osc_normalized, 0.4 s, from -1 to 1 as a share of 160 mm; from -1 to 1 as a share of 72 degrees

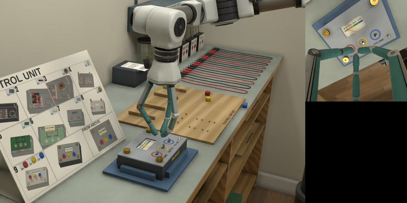R 429 225 114, 0 0 -100, -88 -48 0, 10, tips 0 -14 198, 9 5 197, -9 5 198. Base. Camera 45 1179 616, 37 -85 -37, -91 -41 5

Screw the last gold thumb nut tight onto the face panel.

[0.237, -0.638, 0.193, 0.000, -0.003, 0.252, 0.73, 0.000, -0.011, 0.003, 0.014, 0.008, 0.002, -0.014, 0.010, 0.002, 0.000, 0.000, 0.000]
